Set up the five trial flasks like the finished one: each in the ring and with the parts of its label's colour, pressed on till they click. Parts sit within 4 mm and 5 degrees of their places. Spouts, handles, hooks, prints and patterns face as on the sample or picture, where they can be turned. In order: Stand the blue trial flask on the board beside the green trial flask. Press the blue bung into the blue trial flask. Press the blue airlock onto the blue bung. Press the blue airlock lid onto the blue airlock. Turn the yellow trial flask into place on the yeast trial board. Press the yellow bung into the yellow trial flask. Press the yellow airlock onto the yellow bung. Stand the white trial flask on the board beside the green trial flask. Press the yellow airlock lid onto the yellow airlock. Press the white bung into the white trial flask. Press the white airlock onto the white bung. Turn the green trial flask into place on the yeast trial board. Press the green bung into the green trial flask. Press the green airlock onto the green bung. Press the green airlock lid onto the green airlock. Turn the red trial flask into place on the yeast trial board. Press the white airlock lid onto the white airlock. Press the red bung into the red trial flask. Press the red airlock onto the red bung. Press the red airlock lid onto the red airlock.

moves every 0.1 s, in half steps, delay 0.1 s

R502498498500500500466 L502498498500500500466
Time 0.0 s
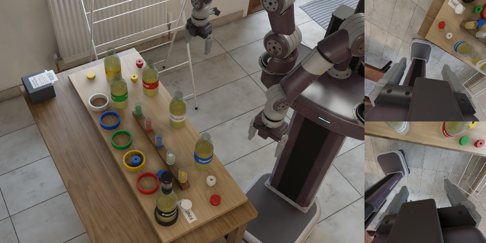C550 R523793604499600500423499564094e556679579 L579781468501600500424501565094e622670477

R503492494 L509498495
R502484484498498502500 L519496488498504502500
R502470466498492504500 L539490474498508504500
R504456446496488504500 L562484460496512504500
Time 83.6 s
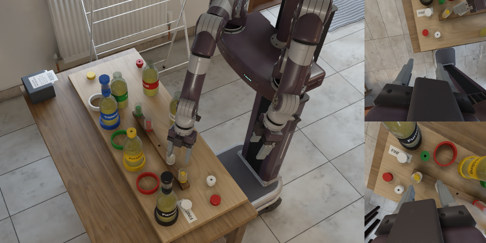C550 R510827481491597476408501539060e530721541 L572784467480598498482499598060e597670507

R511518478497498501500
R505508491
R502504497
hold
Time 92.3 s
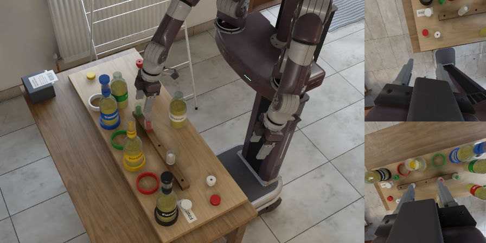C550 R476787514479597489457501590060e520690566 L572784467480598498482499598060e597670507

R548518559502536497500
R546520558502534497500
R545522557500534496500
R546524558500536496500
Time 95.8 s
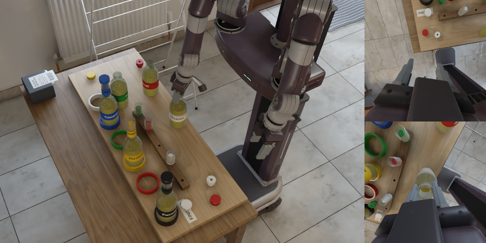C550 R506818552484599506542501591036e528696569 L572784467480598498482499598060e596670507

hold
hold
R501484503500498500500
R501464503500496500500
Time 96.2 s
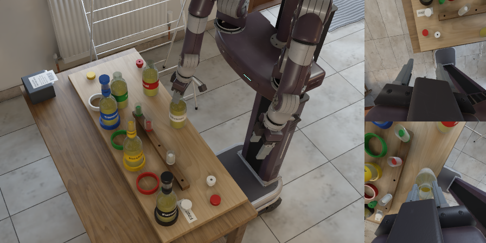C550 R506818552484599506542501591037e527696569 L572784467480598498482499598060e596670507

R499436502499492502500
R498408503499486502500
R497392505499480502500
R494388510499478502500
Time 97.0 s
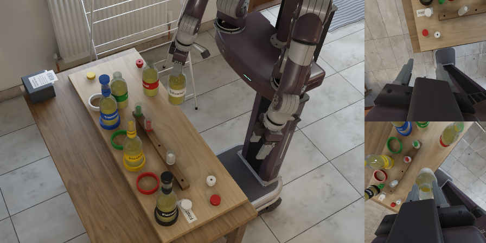C550 R503780556484599502521501598037e538672589 L572784467480598498482499598060e596670507

R462428566500504504500
R451452580500512504500
R443474590500516500500
R437488588500518500500
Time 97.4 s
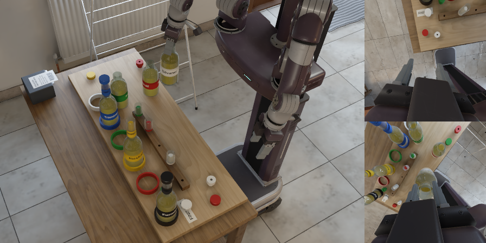C550 R494767570483599503526502597037e544666602 L572784467480598498482499598060e596670507

R428494585502516501500
R420496575501510503500
R411496563501500503500
R404494547501492503500
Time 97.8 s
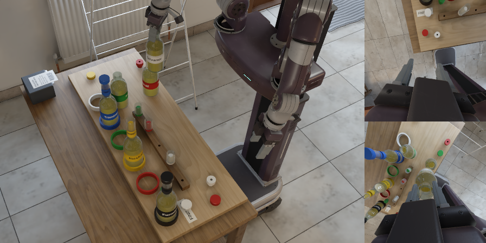C550 R477768587484599505534501594037e538666605 L572784467480598498482499598060e597670507

R396494528499488502500
R394494513499488502500
R392494498501488503500
R394494483501486503500
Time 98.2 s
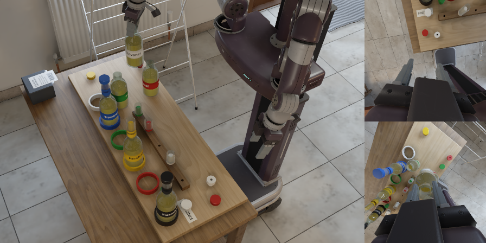C550 R454768593484599504526501597037e522671605 L572784468480598498482499598060e597670507

R396494467500482504500
R398496457498476503500
R407512453498472503500
R415530455500472504500
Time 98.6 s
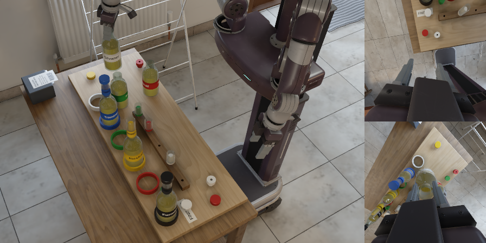C550 R432769585484599501511501599037e505682601 L572784467480598498482499598060e597670507

R432556461500472504500
R450578470499472502500
R469592481499474502500
R482596487499474502500
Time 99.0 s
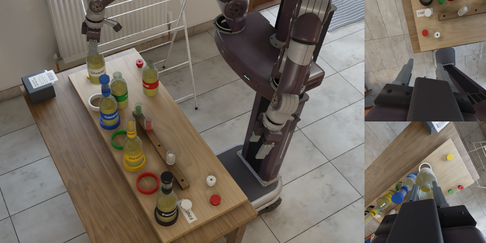C550 R418785577483598497490501600037e491698596 L572784467480598498482499598060e597670507

R491592492500476500500
R496584495500480500500
R499558497500486500500
R503532499500492500500
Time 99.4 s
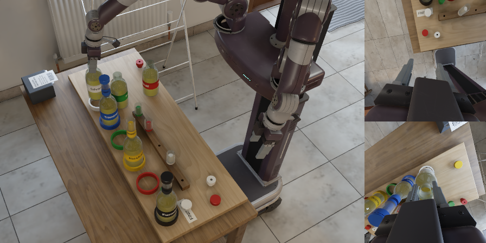C550 R416805576483598494474501597037e485712595 L572784468480598498482499598060e597670507

R502508501
R504500500
hold
hold
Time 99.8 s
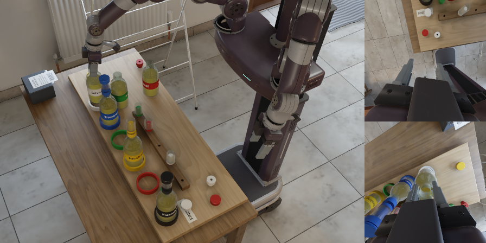C550 R416809575483598494472501596037e483716595 L572784468480598498482499598060e597670507

R502492501
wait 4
R504492500
R505492499
R505492499
hold
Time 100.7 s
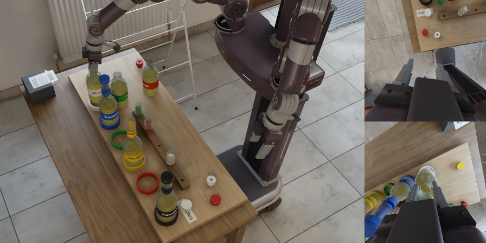C550 R416809575483598494472501596037e483716595 L572784468480598498482499598060e597670507

hold
R504502500502498501500
R505514503
R505524503
R503526502
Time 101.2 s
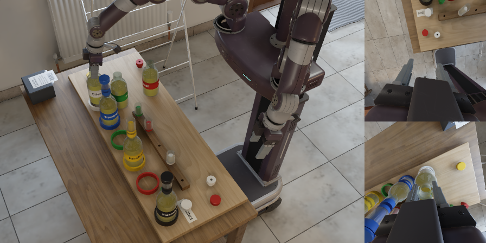C550 R416812575483598494471501596037e483717594 L572784467480598498482499598060e597670507

R504520500
R504514500
R504504500
R503498502
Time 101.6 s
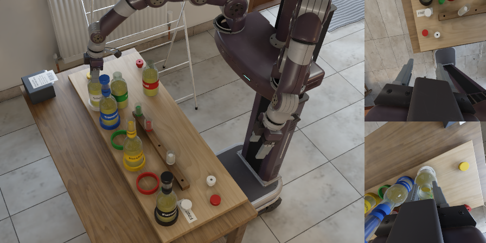C550 R416818575483598494471501596037e482721594 L572784468480598498482499598060e597670507

hold
hold
hold
R503498499500498500523
hold
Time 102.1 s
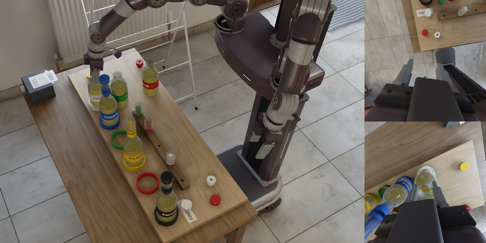C550 R416818576483598494471501596037e482722594 L572784468480598498482499598060e597670507

R504498500500500500500
hold
R502500501
hold
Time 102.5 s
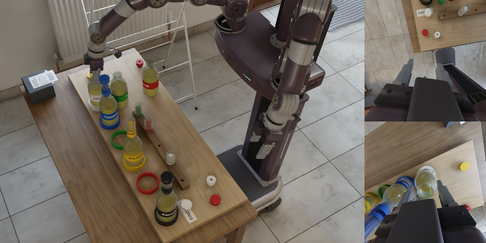C550 R417818575483598494471500596060e482722594 L572784467480598498482499598060e597670507

hold
hold
R502482501
R501464503501502503500
R495440504500502504500
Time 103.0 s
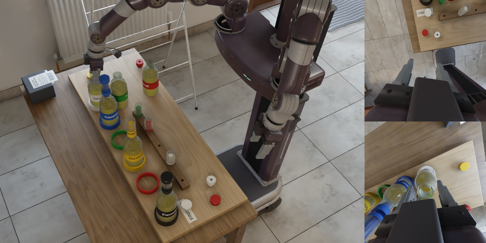C550 R416817575483598494471501596060e482721594 L572784467480598498482499598060e597670507

R485426510
R466446522498504503500
R446484531499508506500
R436528541499508506500
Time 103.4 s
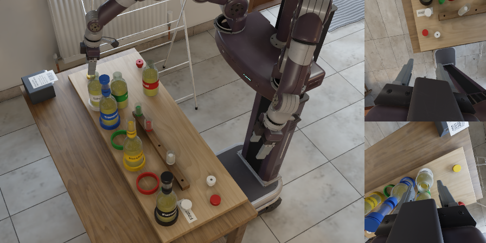C550 R412804578480598494473500596060e483715596 L572784467480598498482499598060e597670507

R432560550499510506500
R442576561498512508500
R456578569498512511500
R475578576498514511500
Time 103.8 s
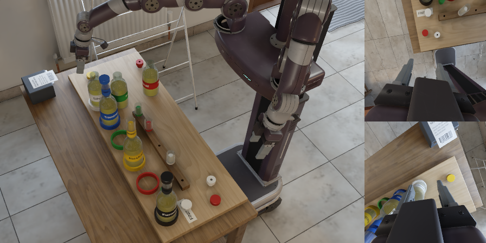C550 R399815588476597495480501598060e477735602 L572784467480598498482499598060e597670507

R494578580499514509500
R509576582499514509500
R520572580499514509500
R525572574500512507500
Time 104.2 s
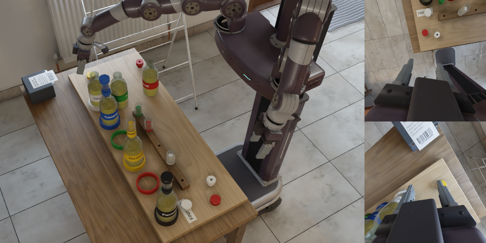C550 R396831605470595496490501599060e476748610 L572784468480598498482499598060e597670507

R525570559500510507500
R517554538501506505500
R509534517501504503500
R504518505501502503500
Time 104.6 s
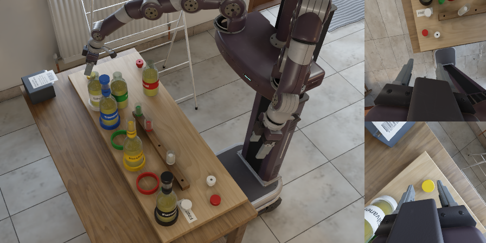C550 R400846618466594498497501600060e478754617 L572784468480598498482499598060e597670507

R504506500
hold
R503498499
hold
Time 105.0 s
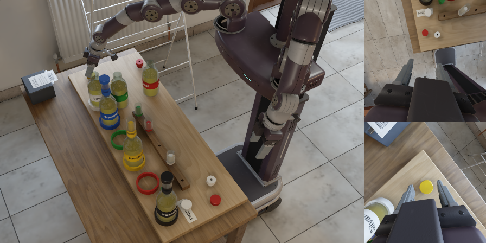C550 R400849618465594499498500600060e478756617 L572784468480598498482499598060e597670507

hold
hold
R503504499
R503514502
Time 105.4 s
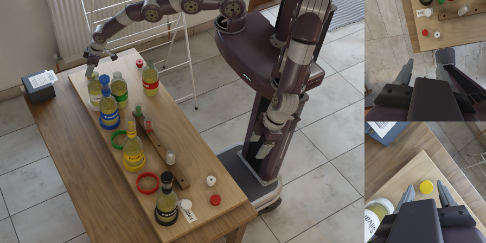C550 R400849618465594499498500600060e478756617 L572784468480598498482499598060e597670507

R503524502498500499500
R500530500
R503526499
R503516499
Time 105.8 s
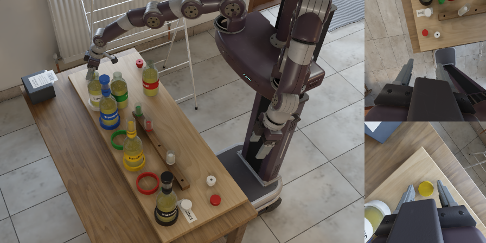C550 R400855618466594498498501600060e480764617 L572784468480598498482499598060e597670507

R500506500
hold
R502498501
hold
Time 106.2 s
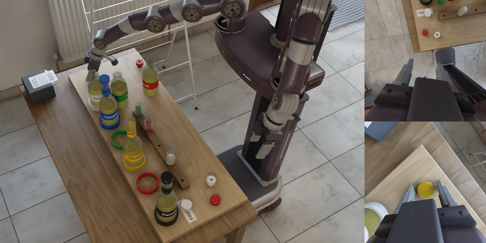C550 R400857618465594498498501600060e481769617 L572784468480598498482499598060e597670507

R503498499500502500460
R503498499500502500460
R503498499500500500460
R503498499500500500490
R503498499500500500490
